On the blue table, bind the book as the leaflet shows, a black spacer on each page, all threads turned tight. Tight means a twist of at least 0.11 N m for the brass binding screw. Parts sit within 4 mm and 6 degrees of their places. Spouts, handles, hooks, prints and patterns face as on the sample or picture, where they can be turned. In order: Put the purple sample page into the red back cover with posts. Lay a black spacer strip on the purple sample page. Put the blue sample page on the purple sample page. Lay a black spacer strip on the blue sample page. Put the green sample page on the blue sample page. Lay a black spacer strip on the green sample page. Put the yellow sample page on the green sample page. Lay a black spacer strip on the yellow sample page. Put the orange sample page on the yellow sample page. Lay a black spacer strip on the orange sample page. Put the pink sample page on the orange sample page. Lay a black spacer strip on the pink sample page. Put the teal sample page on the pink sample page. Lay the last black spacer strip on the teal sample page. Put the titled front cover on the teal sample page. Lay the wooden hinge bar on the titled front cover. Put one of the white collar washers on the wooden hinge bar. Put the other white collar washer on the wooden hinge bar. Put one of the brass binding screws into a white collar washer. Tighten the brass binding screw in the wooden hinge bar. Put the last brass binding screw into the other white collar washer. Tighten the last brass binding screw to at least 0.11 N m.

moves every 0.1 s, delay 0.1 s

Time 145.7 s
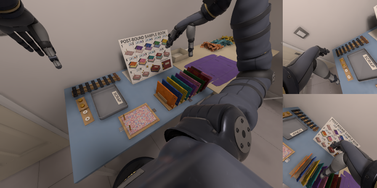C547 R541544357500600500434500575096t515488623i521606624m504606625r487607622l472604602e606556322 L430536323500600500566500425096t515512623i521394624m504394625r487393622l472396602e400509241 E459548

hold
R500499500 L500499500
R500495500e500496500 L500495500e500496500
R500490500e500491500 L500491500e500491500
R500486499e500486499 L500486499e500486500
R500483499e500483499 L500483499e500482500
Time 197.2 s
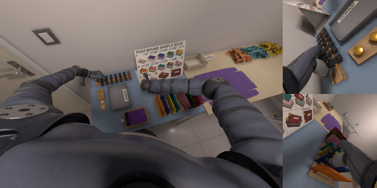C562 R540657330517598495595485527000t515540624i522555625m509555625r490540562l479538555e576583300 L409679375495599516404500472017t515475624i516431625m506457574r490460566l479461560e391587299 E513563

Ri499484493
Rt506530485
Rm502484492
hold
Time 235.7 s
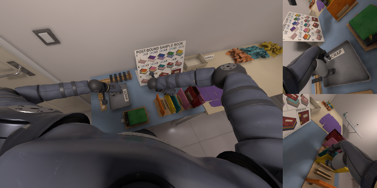C562 R549657333516599495595485526016t515531624i523562625m506562625r490540566l479539559e579569304 L452661336483598511411489457020t515478625i515428625m507457574r490460566l479461559e376577283 E513563

L478505548499500502500
L478506547500501501500
L477508547501503500500
L477509547501504498500
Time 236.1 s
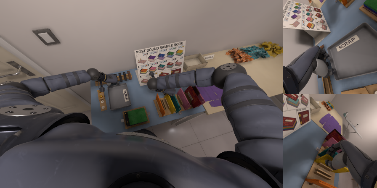C562 R549657333516599495595485527016t515531624i523562625m506562625r490540566l479539559e579569304 L442664356481598510411487457020t515478625i515428625m507457574r490460566l479461559e380578290 E513563

L477509546501506496500
L477511543502508494500
L479513537503510492500
L485513526503508493500
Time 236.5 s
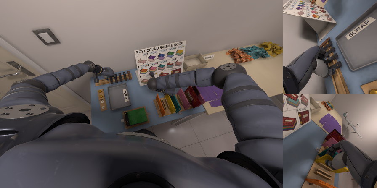C562 R549657333516599495595485527016t515531624i523562625m506562625r490540566l479539559e579569304 L433669375489599513406494466020t515478625i515428625m507457574r490460566l479461559e387584297 E513563

L491511515503505496500
L496506506
L499502501
hold
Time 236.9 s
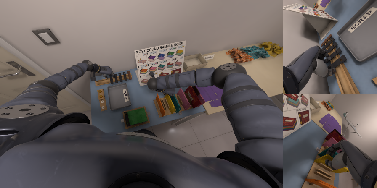C562 R549657333516599495595485526016t515531624i523562625m506562625r490540566l479539559e579569304 L430672381496599516404500472020t515478625i515428625m507457574r490460566l479461559e395590300 E513563

hold
Rt500505500i500496500m500495500 L500504499t500499500
L500509498t500494499i500505499m500500499r500500499
Rt500505500i500495500m500495500 L501511498t500498500i500503500m499500500r500499500
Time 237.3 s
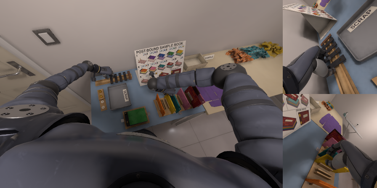C562 R549657333516599495595485526012t515533625i524560625m506560626r490540566l479539559e579569304 L430674381495598517404500472020t515477625i515428625m507457574r490460566l479461559e395590300 E513563

Rt500505500i500495500m500494500 L501510498t500496499i500503499
Rt500505500i500495500m500495500 L500510499t500501500i500500501m500500501r500500501
Rt500500499i500495500m500499500 L500509500
Rt500503499i500499500m500498499 L500506500
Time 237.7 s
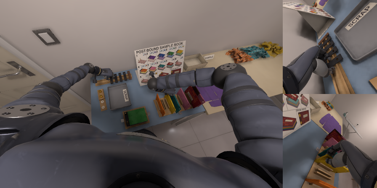C562 R549657333516599495595485526003t515537625i524555626m507555626r490540566l479539559e579569304 L430678381495598517404500472015t515474624i515431625m506457574r490460566l479461559e397593301 E513563

Rt502515495i499495497m499492496r500500499l500500499
Rt503527489i497490495m499487493r500500497l500500497
Rt504533484i496485493m498484491 Li499500499
Rr500500498l501499496
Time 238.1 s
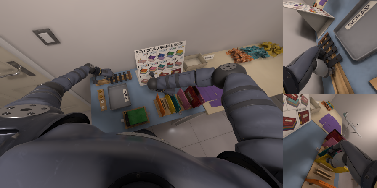C562 R549657333516599495595486526000t515539624i523555625m508554626r490540564l479539557e579569304 L430679381495598517404500472016t515475624i515431626m506457574r490460566l479461559e398594301 E513563

Rm496484491
hold
Rm495484491
Lt501500500i501500500
Rm495483490l501500500 Lt501495499i501504499m500500498r500500498l500500499
Lm500500497r500500497l501500497
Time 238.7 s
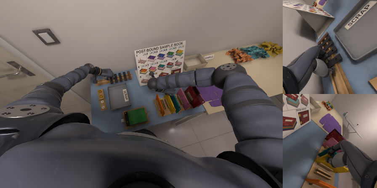C562 R549657333516599495595486527000t515539624i522554625m509554625r490540563l479538554e579569304 L430679381495598517404500472016t515475624i515431625m506457574r490460566l479461559e398594301 E513563

Lm500500497r500500497
Li500502500m500500497r500500497l501499497
Lm500500497r500500497
Lm500500497l500499498
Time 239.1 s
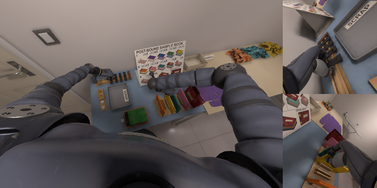C562 R549657333516599495595485527000t515539624i522554625m508554625r490540563l480538555e579569304 L430679381495598517404500472011t515472623i516434624m506457571r490460563l479461556e398594301 E513563

Li500501500r500499498
Lt500499500i500499500
R500498500 Li500501500m500500501r499499500l500500501
R500486500
R500472500
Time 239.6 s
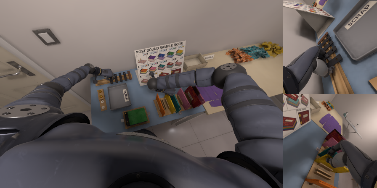C562 R549657333516599495595485527000t515539624i522554625m508554625r490540563l480538555e579569304 L430679381495598517404500472011t515471623i516434624m507457568r490459560l479460554e398594301 E513563

R500459500e509473503 Lt500498500m500500499
R500451500
R500450500500500502500
R502455500499502506500 Li500502500
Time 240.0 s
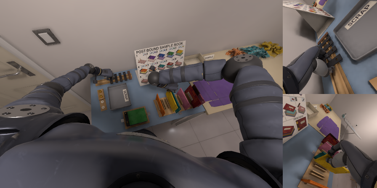C562 R549641333516599496595486527000t515539624i522554625m508554625r490540563l480538555e583559305 L430679381495598517404500472011t515471624i516434625m507457568r490459561l478460555e398594301 E513563

R506469498499505514500
R510484496498508521500e540490481 L501499500
R512493494498509524500e545495475 L502488498t500497500i500504500
R511495493499508525500 L503477494i500503500l500500499
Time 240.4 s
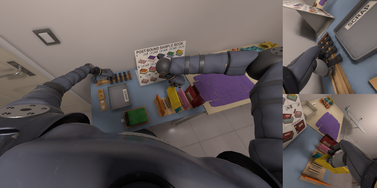C562 R551627332497600494598504520000t515539624i522554625m508554625r490540563l480538555e596551300 L430679381495598517404500472011t515471624i515434625m507457568r490459561l478460555e398594301 E513563

R510496490500508526500 L508476481503502501500i500504499
R509497488500508526500 L514481467505505501500t500496499i500505499l501500500
R508499486499507526500 L518488457507507501500
R507499486500507526500 L519493453509508501500i501504499e474480477
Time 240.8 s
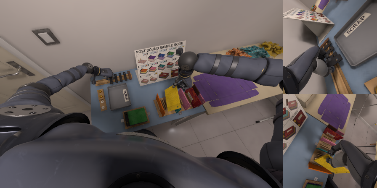C562 R554625327455589496589545507000t515539624i522554625m508554625r490540563l480538555e619554281 L434669371494597522403500477010t515471624i515435625m507457568r490459561l479460555e384585292 E513563

R506500485500507526500 L520497450508508501500
R504501484500507526500 L518498450506506501500
R503502482501507526500 L517499450503504501500
R502502481501507525500e519507455 L515498450502503500500
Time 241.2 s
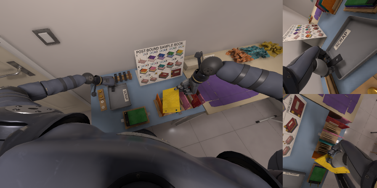C562 R554624322428569501569572500000t515539624i522554625m508554625r490540563l480538555e629558267 L441668353495595532401500486010t515471624i516435625m507457568r490459561l479459555e377578285 E513563

R500504479501507525500e515507456 L514496449500501499500
R498507477502507526500e512509455 L513495449498499499500
R495510475503508526500e509508457 L511494450496497499500
R492512474504510525500 L509493451495496499500
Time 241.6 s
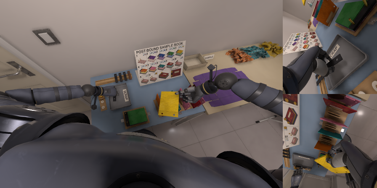C562 R554625314408537511537593495000t515539624i522554625m508554625r490540563l480538555e636561247 L447666331496594533401500487010t515471624i516435625m507457568r490459561l479459555e373574278 E513563

R486516473504512523500 L507491452492493499500
R481520471504514521500 L505490454490491498500
R478521473504515517500 L502490459492493498500
R476521476504516513500 L500491465495496499500
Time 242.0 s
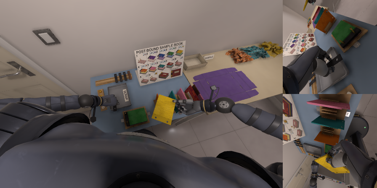C562 R548630303404503529502600498000t515539624i522554625m508554625r490540563l480538555e637566233 L451663310495597522402500478010t515471624i516435625m507457568r490459561l479459555e369571269 E513563

R472522477503517510500e492528488 L500493469496498500500
R464525475502520506500e487538490 L499496474498499500500
R458525476501523503500e481546496 L498498481
R455523478499524498500e474551507 L498499490
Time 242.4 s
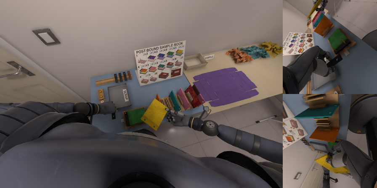C562 R536639293416486553487599505000t515539624i522554625m508554625r490540563l480538555e633578227 L451659296496598517403500474010t515471624i516435625m507457568r490459561l479459555e367565265 E513563

R454517484498524495500 L499500497
R456515489495524490500
R460511495493523488500
R467507499492521486500
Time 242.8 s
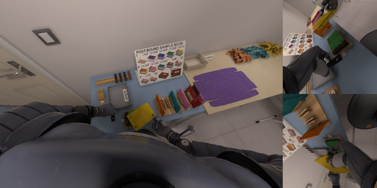C562 R518648287439493579495600505000t515539624i522554625m508554625r490540563l480538555e619602231 L451659294496598517403500474010t515471624i516435625m507457568r490459561l479459555e367565264 E513563

R475505502492519486500
R485506503493516489500
R493506502495511493500
R498504501498506496500
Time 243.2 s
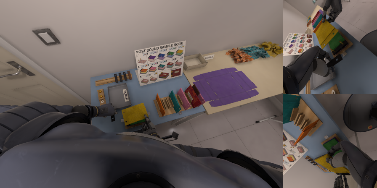C562 R507651287463512592514599493000t515539624i522554625m508554625r490540563l480538555e596620232 L451659294496598517403500474010t515471624i516435625m507457568r490459561l479459555e367565264 E513563

R500501501499502499500
Re501499504
R501500500
hold
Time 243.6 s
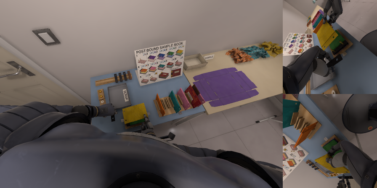C562 R507652288468515593517598489000t515539624i522554625m508554625r490540563l480538555e591622233 L451659294496598517403500474010t515471624i516435625m507457568r490459561l479459555e367565264 E513563

R500503500501500500500
R501511500503499500500
R501517500505499500500
R502518500505499500500
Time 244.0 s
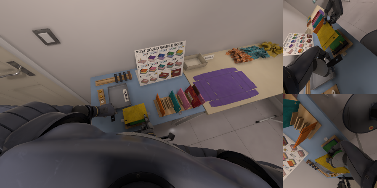C562 R507654288467514594517598491000t515539624i522554625m508554625r490540563l480538555e592622232 L451659294496598517403500474010t515471624i516435625m507457568r490459561l479459555e367565264 E513563

R501515499
R501513499501500500500
R500509500
R500504500
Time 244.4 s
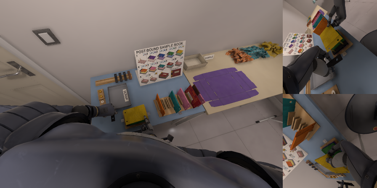C562 R507661287467509594517599496000t515539624i522554625m508554625r490540563l480538555e592622231 L451659294496598517403500474010t515471624i516435625m507457568r490459561l479459555e367565264 E513563

hold
hold
R500502500
R499503500e499501504
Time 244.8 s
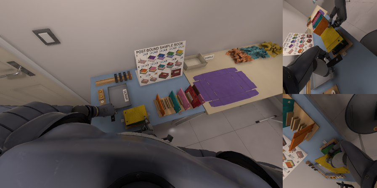C562 R507662287467509594517599496000t515539624i522554625m508554625r490540563l480538555e592622231 L451659294496598517403500474010t515471624i516435625m507457568r490459561l479459555e367565264 E513563

R499503500
R500503500
R501503500
R502502500
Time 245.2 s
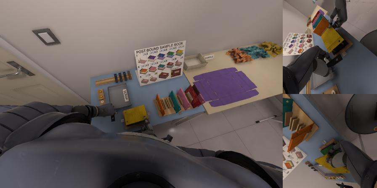C562 R507663287467509594517599496000t515539624i522554625m508554625r490540563l480538555e592622232 L451659294496598517403500474010t515471624i516435625m507457568r490459561l479459555e367565264 E513563

R501502500499500498500
R500504500498500496500
R499504500498500496500
R498504501498500496500
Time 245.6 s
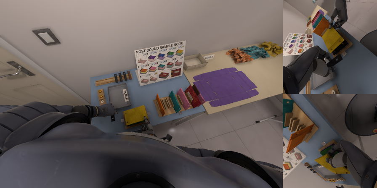C562 R507665288467512594520598495000t515539624i522554625m508554625r490540563l480538555e591623232 L451659294496598517403500474010t515471624i516435625m507457568r490459561l479459555e367565264 E513563

R498504501498500496500
R499504500498500496500
hold
hold
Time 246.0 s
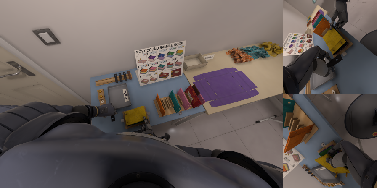C562 R507667288468516593526596492000t515539624i522554625m508554625r490540563l480538555e589624232 L451659294496598517403500474010t515471624i516435625m507457568r490459561l479459555e367565264 E513563

hold
R500500500t502517494i499492497m498491496
Rt499500500i500499500m500499500
Rt500499500i500501500m500501500
Rt500498500i500503500m500503500
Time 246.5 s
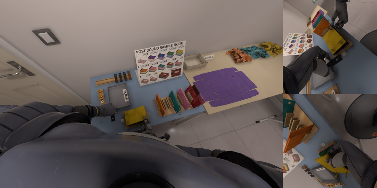C562 R507667288468516593526596492002t515538625i522555625m508554626r490540563l480538555e588624232 L451659294496598517403500474010t515471624i516435625m507457568r490459561l479459555e367565264 E513563

Rt500498499i500504499m500504499
Rt500495499i500507500m500508499r500500501l500500501
Rt500495500i501506500m500506500r500500502l500500503
hold
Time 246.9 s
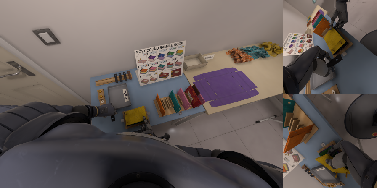C562 R507667288468516593526596492010t515535624i522560625m508559625r490540563l480538555e588624232 L451659294496598517403500474010t515471624i516435625m507457568r490459561l479459555e367565264 E513563

R505500500i501501500m499500500r500500502l500501503
R514500499i501500500m499500500
R521500499m499500500 L500500500
R524500499m499500500l500500501e521489499
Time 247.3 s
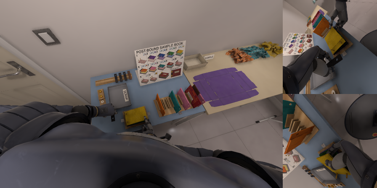C562 R509667288468517593526596492017t515531624i523563625m507562625r491540565l479539558e591623232 L451659294496598517403500474010t515471624i516435625m507457568r490459561l479459555e367565264 E513563

R522497497i500499500e520489499
R518491494e518490496
R512487493501499501500e516490495
R506485494503497503500
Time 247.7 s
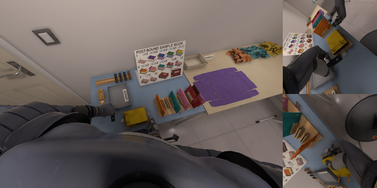C562 R518665286468517593526596492017t515531624i523563625m506563625r491540566l479539559e599618231 L451659294496598517403500474010t515471624i516435625m507457568r490459561l479459555e367565264 E513563

R499486498506493508500
R492488503509487513500
R486490506511483515500 L506497499
R482492506510480516500 L515491497
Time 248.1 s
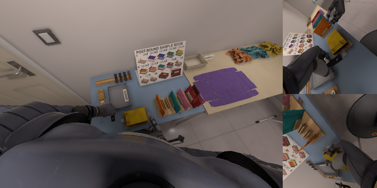C562 R518659285457505590515599502017t515531624i523562625m506563625r491540566l479539559e607613230 L451659294496598517403500474010t515471624i516435625m507457568r490459561l479459555e367565264 E513563

R481493506508478516500 L525487495500499499500
R482493508506476514500e513487517 L531488494
R484493511504475512500e512487522 L534491494
R486493515502473509500e509488521 L535494494
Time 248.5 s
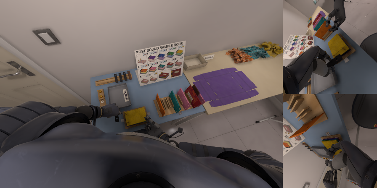C562 R509655288433482572489598515017t515531624i523562625m506563625r491540566l479539559e613608234 L460655292496598517404501473010t515471624i516435625m507457568r490459561l479460555e369573261 E513563

R489493519500472505500e508488522 L532499494
R494492523498472500500 L525506495
R498490525497474496500e506482537 L515508497
R501488526496478492500e505475546 L506505499
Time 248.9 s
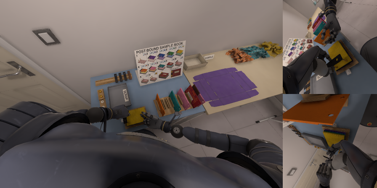C562 R503651294412475541477597508017t515531624i523562625m506563625r491540566l479539559e616603244 L473655290496598517404501473010t515471624i516435625m507457568r490459561l479459555e376590256 E513563

R502487527496480489500e502470549
R504485529496482485500e499462554
R507482530496483481500e496455555
R510482528497485477500
